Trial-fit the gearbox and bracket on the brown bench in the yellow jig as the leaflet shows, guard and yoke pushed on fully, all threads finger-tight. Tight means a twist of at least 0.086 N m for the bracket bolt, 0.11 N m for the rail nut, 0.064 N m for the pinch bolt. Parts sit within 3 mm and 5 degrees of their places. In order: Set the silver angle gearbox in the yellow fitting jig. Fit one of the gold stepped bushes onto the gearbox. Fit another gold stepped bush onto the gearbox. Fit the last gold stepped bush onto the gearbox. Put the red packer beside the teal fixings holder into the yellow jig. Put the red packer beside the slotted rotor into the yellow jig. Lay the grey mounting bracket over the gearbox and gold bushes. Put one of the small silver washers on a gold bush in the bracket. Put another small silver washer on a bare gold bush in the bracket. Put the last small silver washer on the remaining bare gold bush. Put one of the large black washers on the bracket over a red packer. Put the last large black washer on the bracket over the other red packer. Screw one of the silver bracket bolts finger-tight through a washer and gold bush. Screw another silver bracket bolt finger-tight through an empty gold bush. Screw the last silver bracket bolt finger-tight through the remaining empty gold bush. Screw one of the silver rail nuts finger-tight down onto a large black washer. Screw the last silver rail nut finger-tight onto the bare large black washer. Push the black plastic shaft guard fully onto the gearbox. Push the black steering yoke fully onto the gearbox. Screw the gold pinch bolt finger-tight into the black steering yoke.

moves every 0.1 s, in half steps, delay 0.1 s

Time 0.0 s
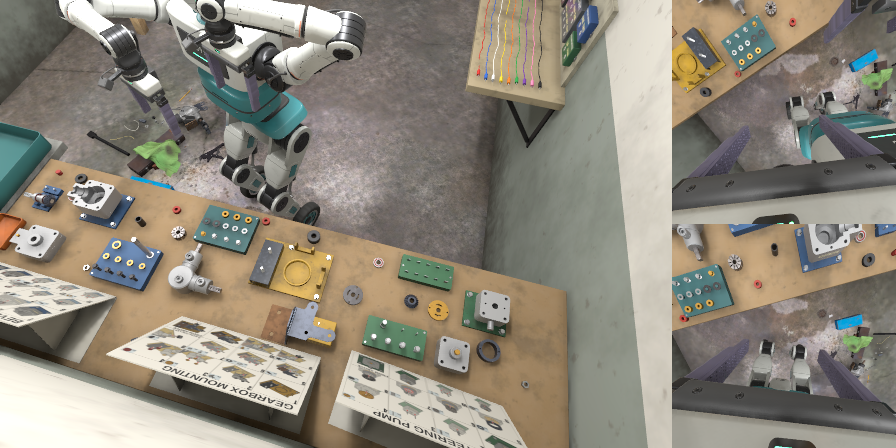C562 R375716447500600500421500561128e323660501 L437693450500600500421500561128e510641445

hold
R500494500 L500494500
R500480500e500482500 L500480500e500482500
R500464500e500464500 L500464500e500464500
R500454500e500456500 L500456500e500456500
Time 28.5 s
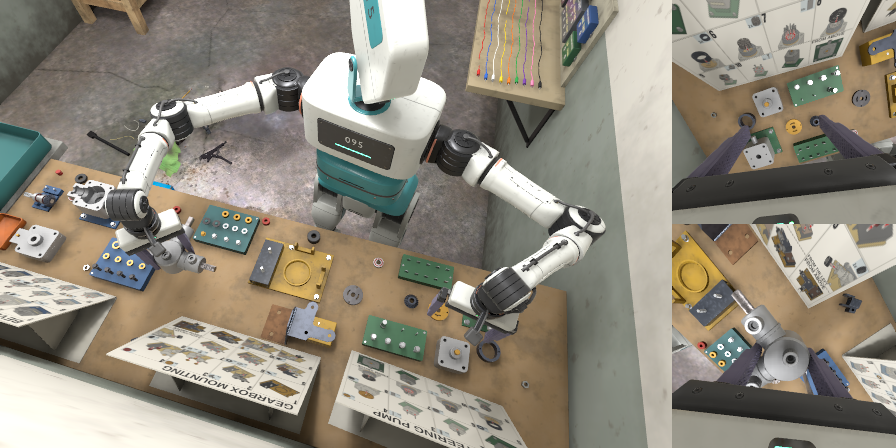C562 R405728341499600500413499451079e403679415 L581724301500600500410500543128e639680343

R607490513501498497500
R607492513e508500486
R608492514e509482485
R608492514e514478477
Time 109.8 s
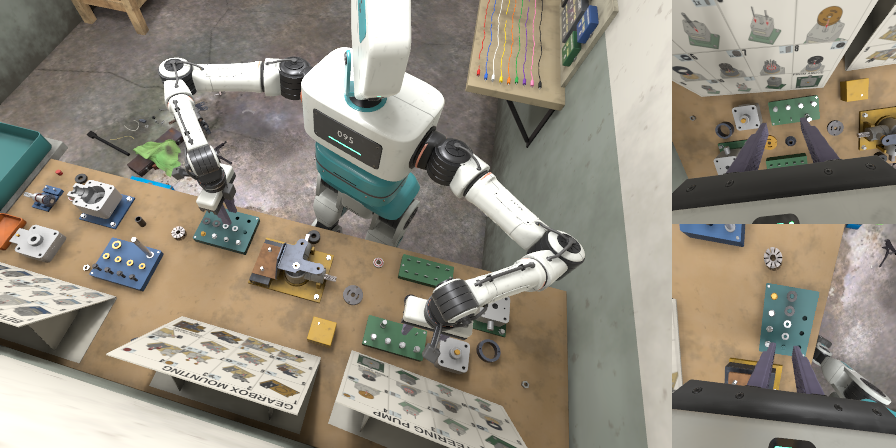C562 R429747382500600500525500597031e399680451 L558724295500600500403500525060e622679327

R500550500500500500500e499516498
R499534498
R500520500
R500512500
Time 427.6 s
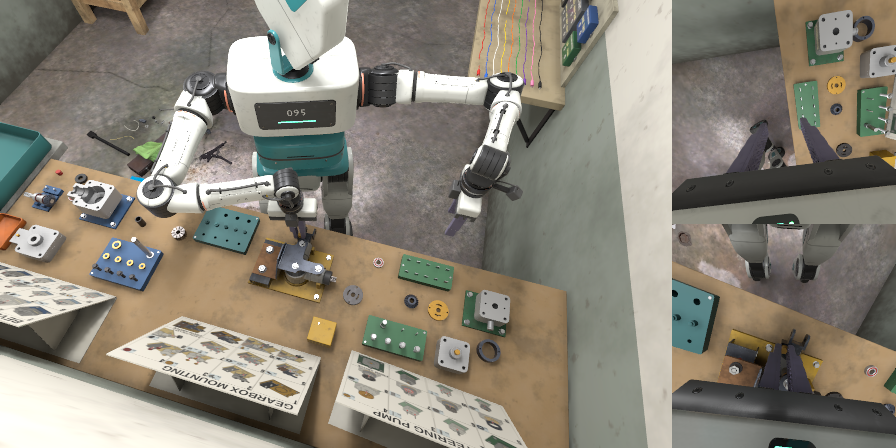C562 R481758375506600498599494487011e402693366 L586724369500600501475501403060e613672437

R502500499506612498500
R502500499505610497500
R502500499505610497500e497510502
R502500499507612496500
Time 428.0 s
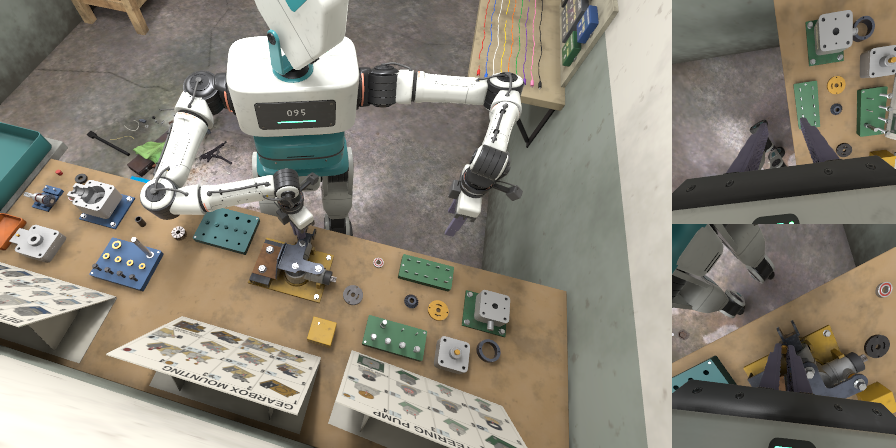C562 R480758375506600498556495417011e402696367 L586724369500600501475501403060e613672437

R502500499508612497500
R502500499506610498500
R502500499506610498500
R501500497505612497500
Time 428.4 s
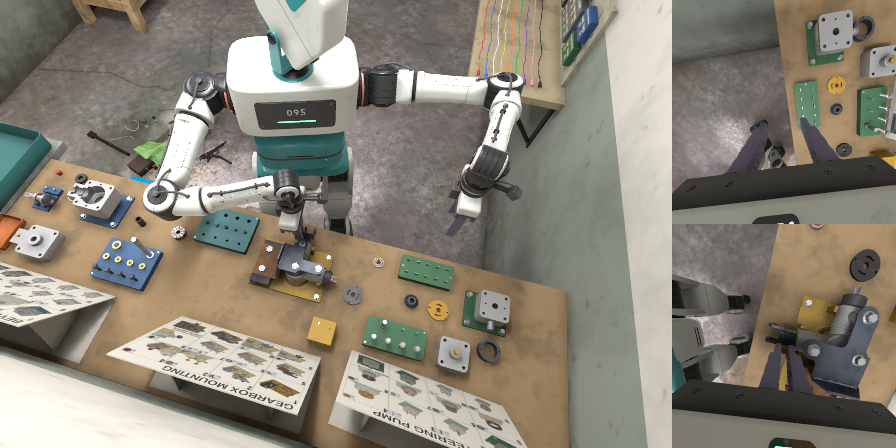C562 R480758375506600499476500403011e402700367 L586724369500600501475501403060e613671437

R501502497505612497500e498516504
R501500497505612497500
R501500497506612498500
R501500497508610497500
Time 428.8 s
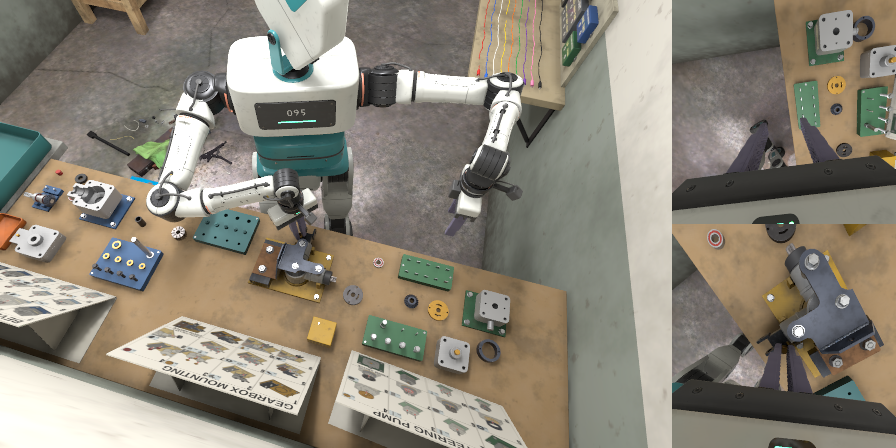C562 R480758375506600498412504453011e403703368 L586724370500600501475501403060e613672437

R501502497505610497500
R501502497505604497500e500512504
R501500497503566498500
hold
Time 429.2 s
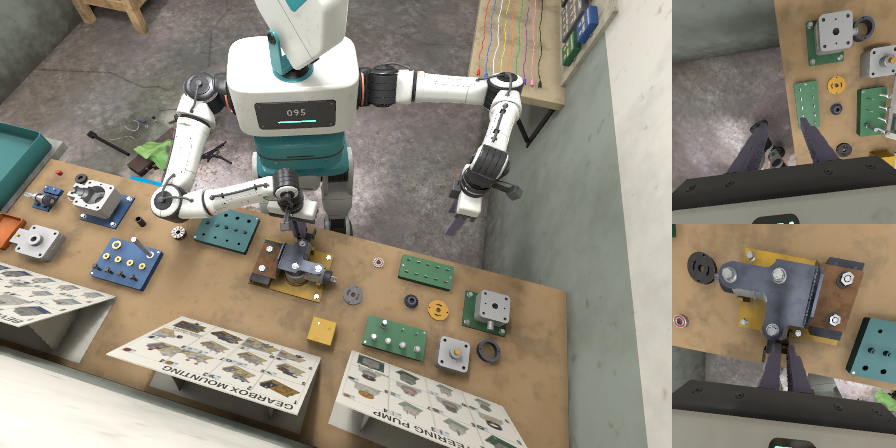C562 R481758375506600498404507528011e403707369 L586724370500600501475500403060e613672437

R500500496500504500500
hold
R500500496498500501510
R501500497498498501507
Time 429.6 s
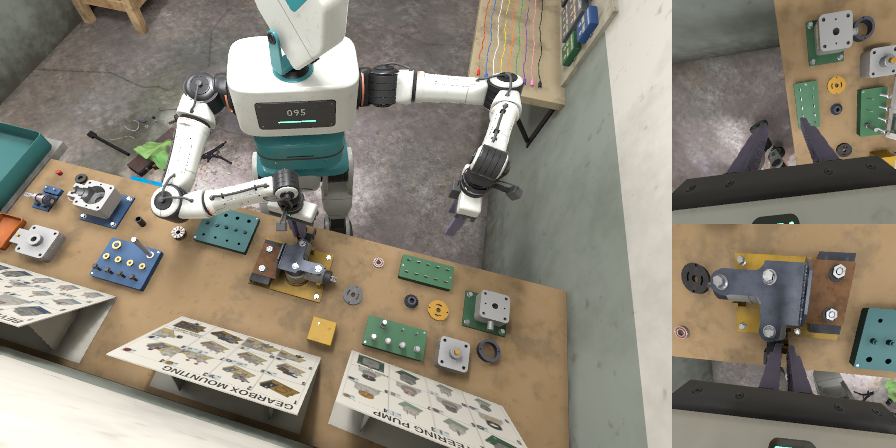C562 R481758375506600499406506532011e403708369 L586724370500600501475500403060e613672437

hold
hold
hold
hold
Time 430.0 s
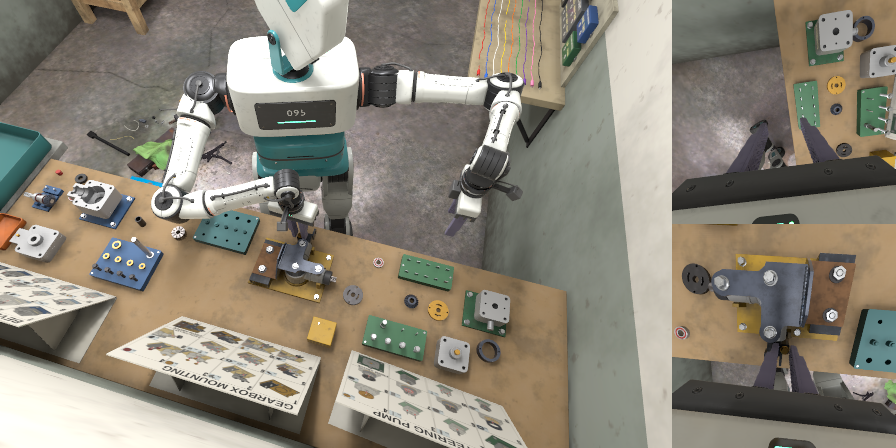C562 R481758375506600498405506532018e404707369 L586724369500600501475501403060e613672437

R500500500500492500500
R498496501497454499500
R497490499494412502500
R500492500494392502500
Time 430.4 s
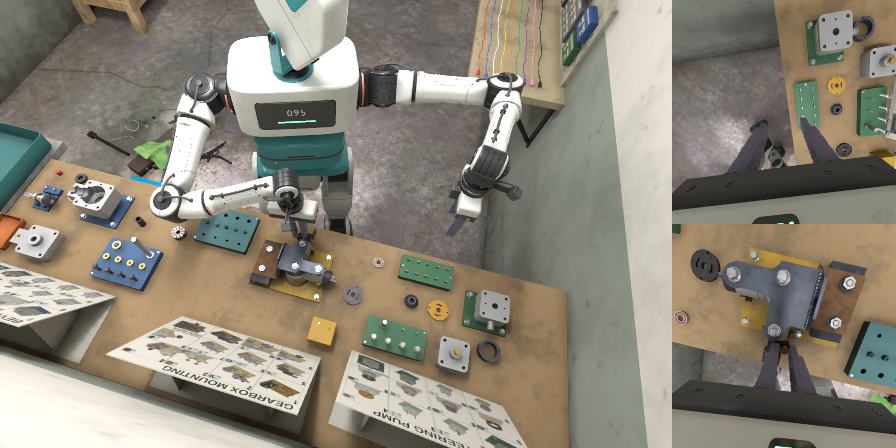C562 R480758375506600498401507509018e403707369 L586724369500600501475501403060e613672437

R500498500494390502500
R500500500492390503500
R500500500492388503500
R501500502494388502500
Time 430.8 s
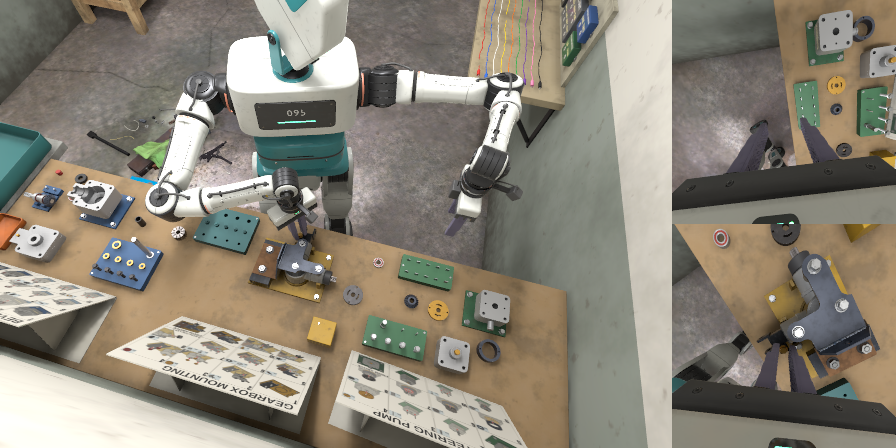C562 R481757375506600498427503432018e403702368 L586724369500600501475501403060e613672437

R500500500494390502500
R500500500492390503500
R500500500492388503500
R500500500492388503500e500476496
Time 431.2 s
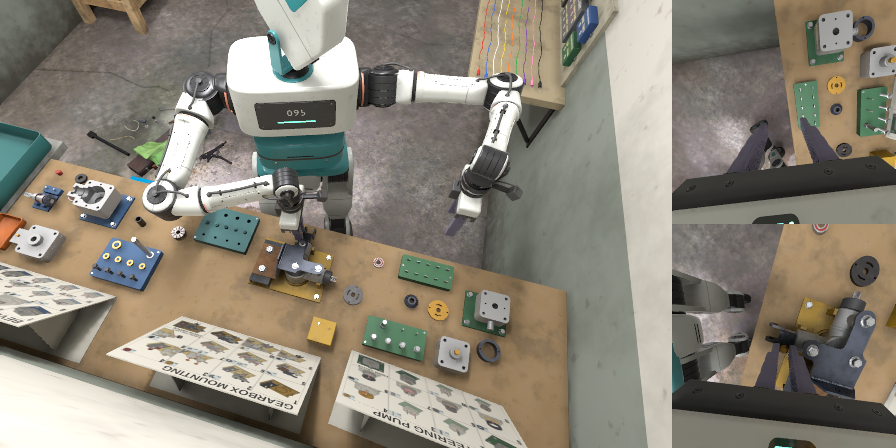C562 R481757375506600498501498400018e402699367 L586724369500600501475501403060e613672437

R499500498494390502500
R500498500494390502500
R500500500494390502500
R500500500492388503500
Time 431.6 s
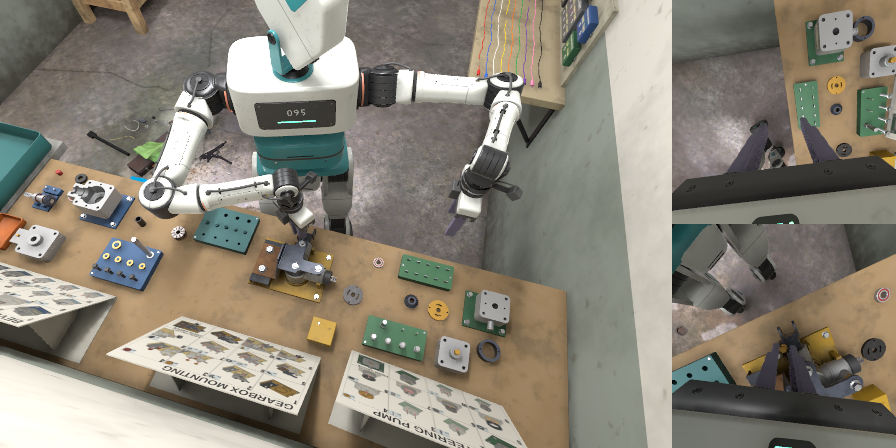C562 R481757375506600498575494434018e402695367 L586724369500600501475501403060e613672437

R500500500492388503500
R500500500494388502500
R500500500494390502500
R500506500494390502500
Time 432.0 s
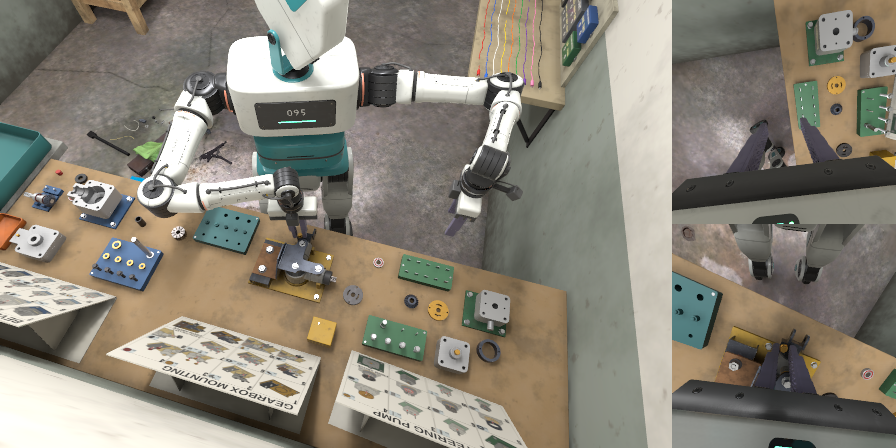C562 R481757375506600498599494512018e402693366 L586724369500600501475501403060e613672437

R500510500494396502500
R500508500496436500500e497492499
R500502500497478499500
R500500500
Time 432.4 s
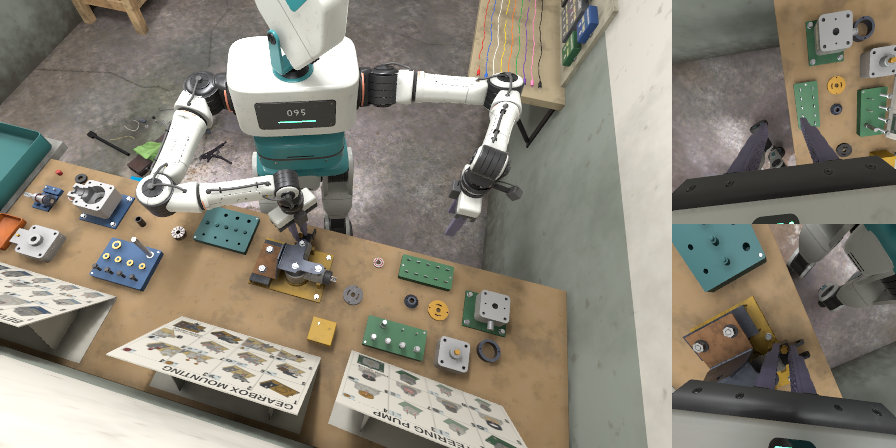C562 R481759375506600498575497566018e402691366 L586724369500600501475501403060e613671437

hold
R500500500500500500482
hold
hold
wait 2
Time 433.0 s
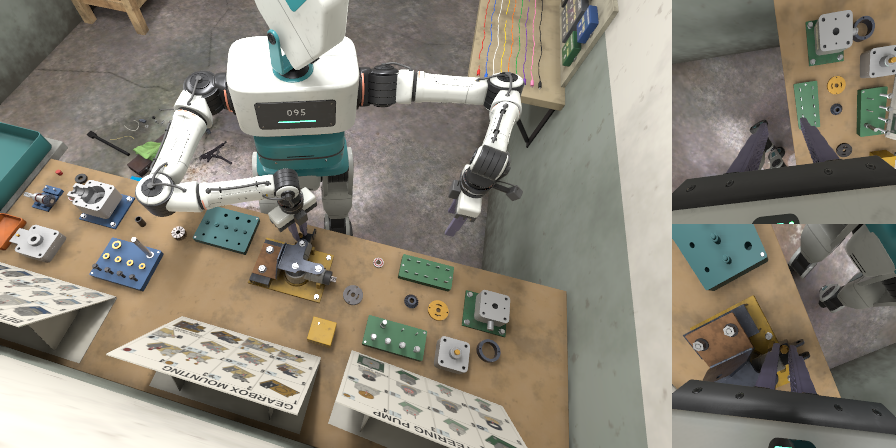C562 R481759375506600498575497566011e402691366 L586724369500600501475501403060e613671437

hold
R500500500502508499500
R500500500504546500500
R500500500506588498500
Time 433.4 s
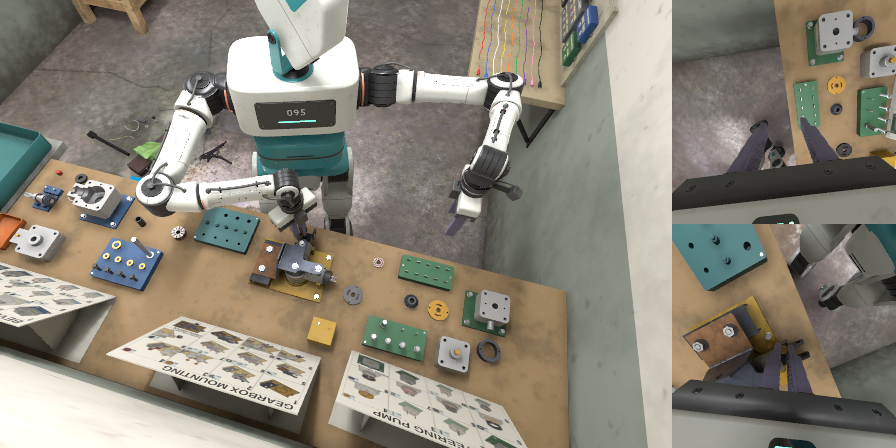C562 R481759375506600498576496565011e402691366 L586724369500600501475501403060e613671437

R500500500506608498500
R500500500506610498500
R500500500506610498500
R500500500506612498500e498510501
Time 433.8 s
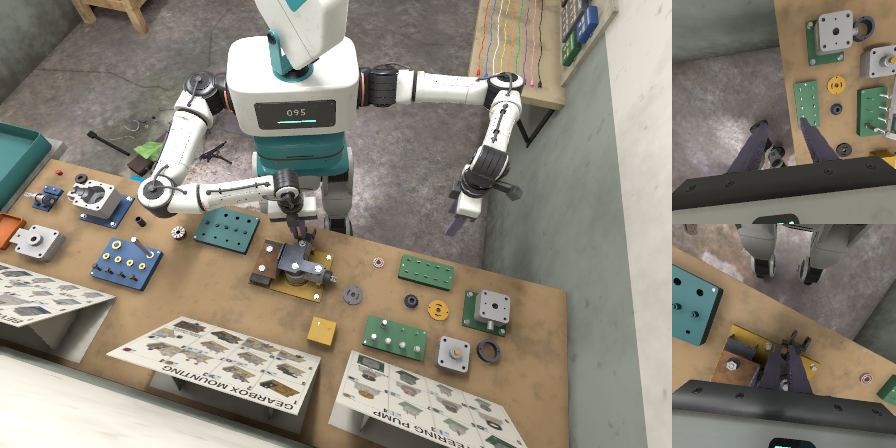C562 R481759375506600498600494497011e402694366 L586724369500600501475501403060e613671437

R502500499506612498500
R502500499506610498500
R502502499505610497500
R502502499505612497500
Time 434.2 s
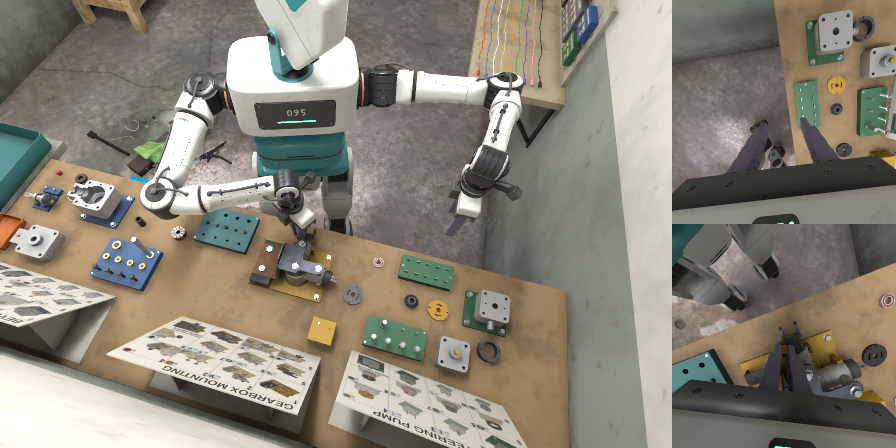C562 R480759375506600498564495424011e402697367 L586724369500600501475501403060e613672437

R502502499507612496500
R502502499508612497500e499512503
R503502498506610498500
R503502498506610498500
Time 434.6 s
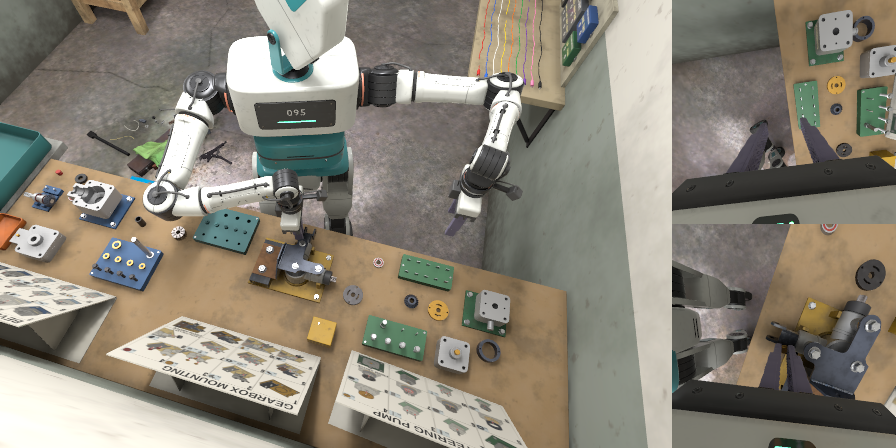C562 R480759375506600499486500401011e402700368 L586724369500600501475501403060e613672437

R502502496505612497500
R502502496505612497500
R502502496505612497500
R502502496505612497500
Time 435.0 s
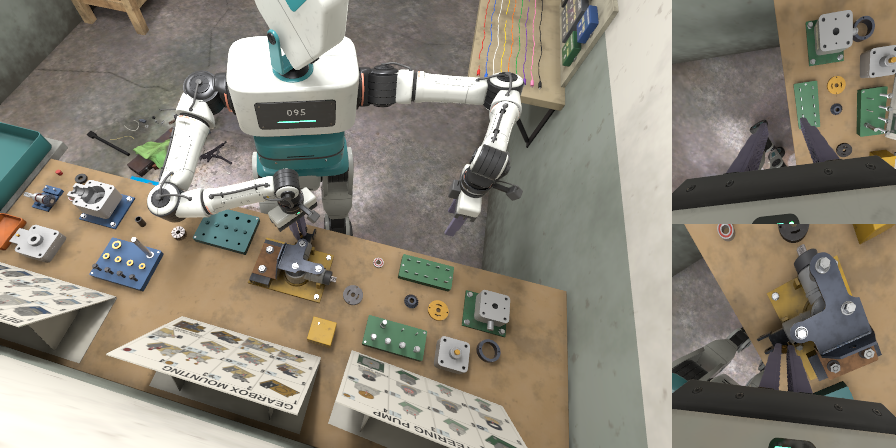C562 R480759375506600498417504444011e403705369 L586724370500600501475500403060e613672437

R501502497505610497500e498512504
R500502496505604497500e496490498
R500502496503566498500
hold
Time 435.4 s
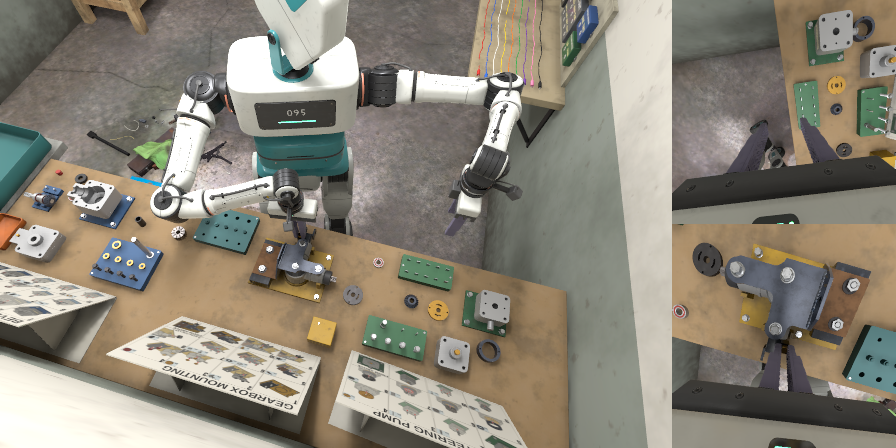C562 R481759375506600498403507522011e403707369 L586724370500600501475501403060e613672437

hold
R500502496500500500500
hold
R500502496498500501510
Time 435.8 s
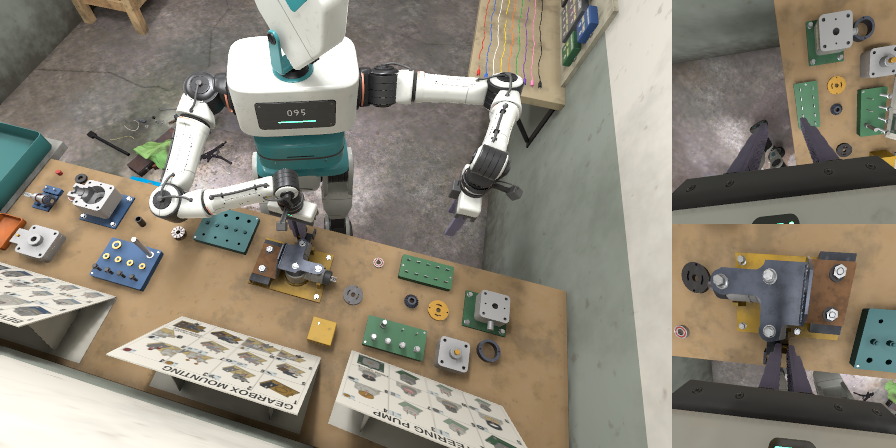C562 R481759375506600499405507532011e403706369 L586724370500600501475500403060e613672437

R500502496498500501507
hold
hold
R500500500500490500500
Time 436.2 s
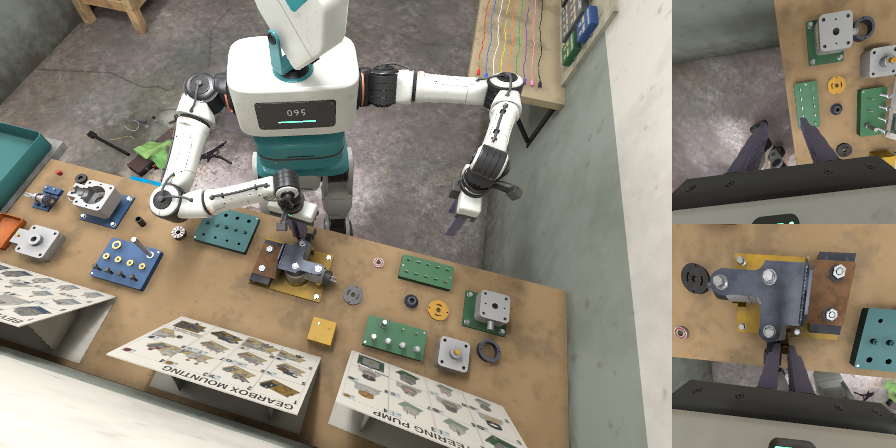C562 R481759375506600498406506533018e403706369 L586724369500600501475501403060e613672437

R501494502497452499500
R500490500494412502500
R499492498492392503500e497470492
R500496500494390502500
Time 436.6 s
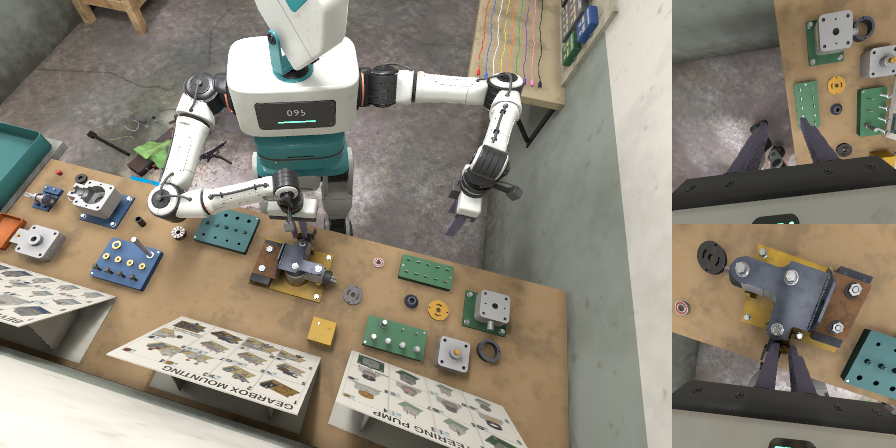C562 R481758374506600498400506498018e403704368 L586724369500600501475501403060e613672437

R500498500494390502500
R498500501492388503500
R500500500492388503500
R500500500494390502500
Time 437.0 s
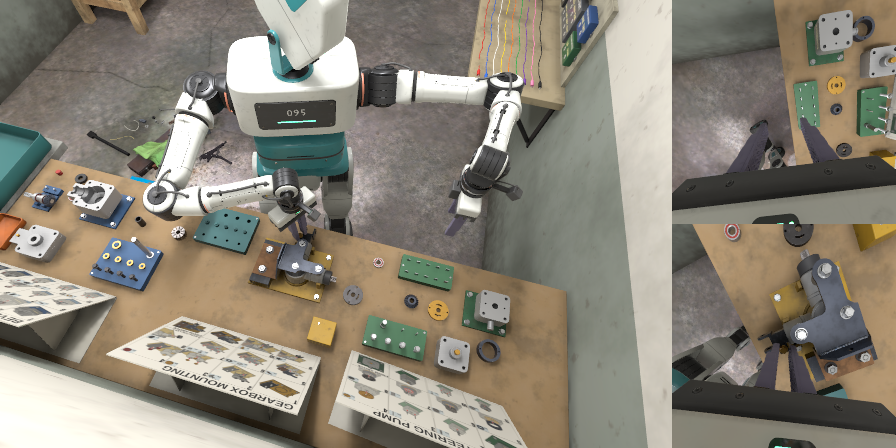C562 R481757375506600498434503425018e402700367 L586724369500600501475501403060e613672437

R500500500494390502500
R500500500492388503500
R500500500492388503500e502480496
R500500500492390503500
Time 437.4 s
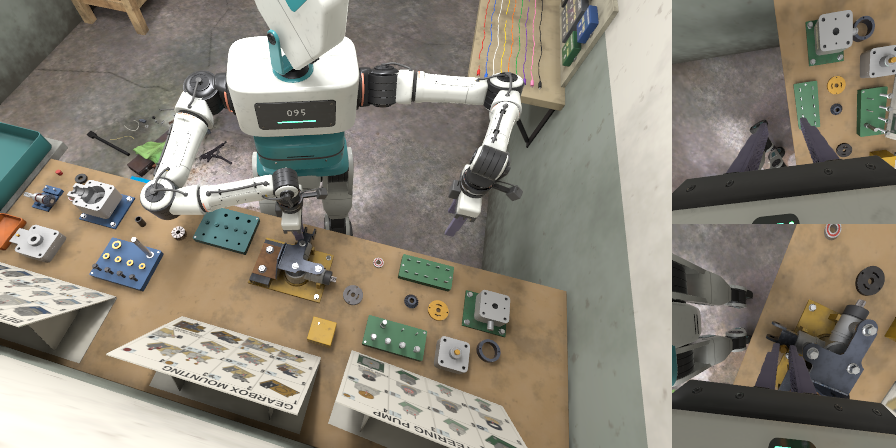C562 R481757375506600498512498401018e402697367 L586724369500600501475501403060e613672437

R500500500494390502500
R500500500494388502500
R500500500494388502500
R500500500492390503500
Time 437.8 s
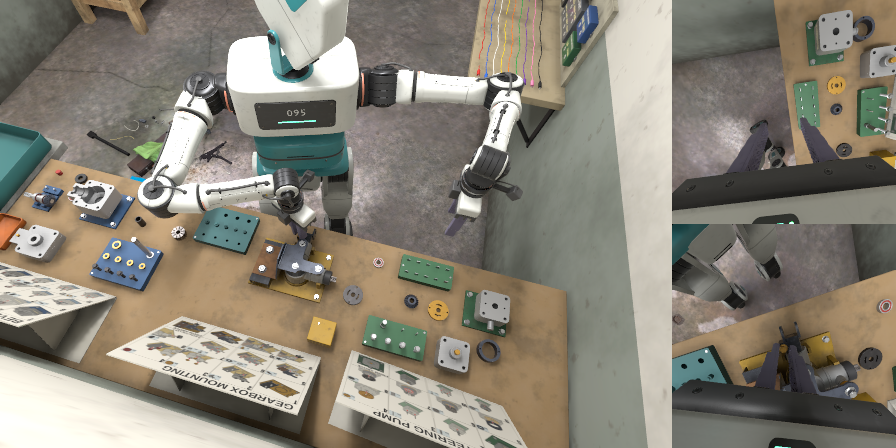C562 R481757375506600498582494443018e402693366 L586724369500600501475501403060e613672437

R500500500492390503500e501482497
R500502500494388502500
R500506500494388502500
R499510498494398502500
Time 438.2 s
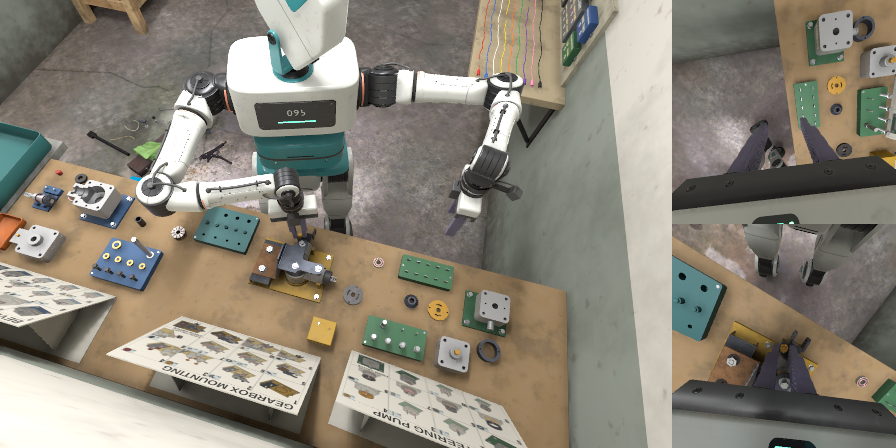C562 R481757375506600498597495523018e402690366 L586724369500600501475501403060e613672437

R500506500496436500500
R502502499
hold
R500500500500500500500
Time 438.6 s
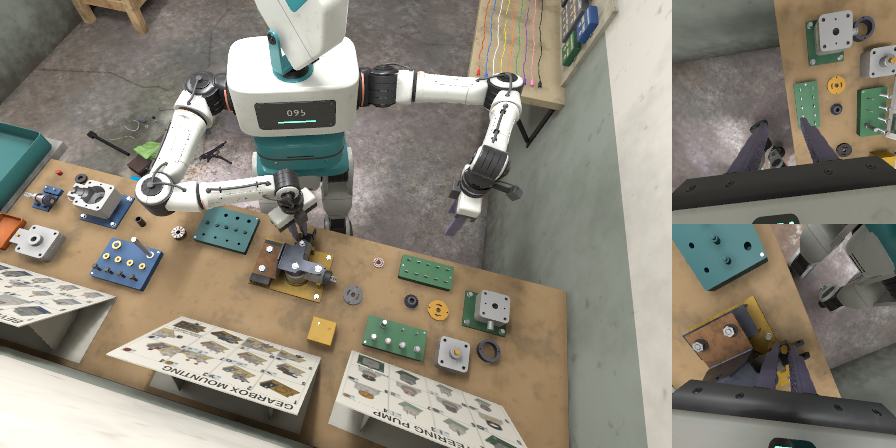C562 R481759375506600498575497566018e402690366 L586724369500600501475501403060e613672437

hold
R500500500500500500482
hold
hold
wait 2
